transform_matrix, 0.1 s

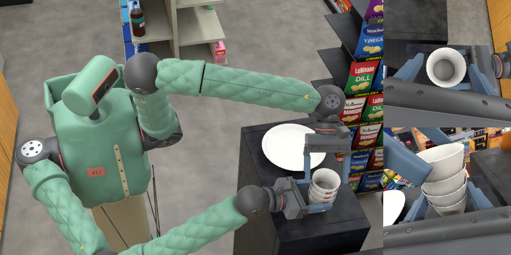R 682 564 46, 8 98 -18, 100 -8 0, 72. L 682 567 118, 63 -23 -74, -34 -94 0, 89. Camera 1289 32 1101, -67 18 -72, 30 95 -3
right matrix: 0.013 0.997 0.082 0.682 0.176 -0.083 0.981 0.564 0.984 0.001 -0.176 0.046; gripper: 0.072
left matrix: 0.697 -0.338 0.632 0.682 -0.251 -0.941 -0.226 0.567 0.671 -0.002 -0.741 0.118; gripper: 0.089

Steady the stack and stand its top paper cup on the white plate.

right matrix: 0.012 0.997 0.083 0.681 0.174 -0.083 0.981 0.564 0.985 0.003 -0.174 0.046; gripper: 0.070
left matrix: 0.698 -0.338 0.631 0.682 -0.251 -0.941 -0.226 0.567 0.671 -0.001 -0.742 0.118; gripper: 0.086
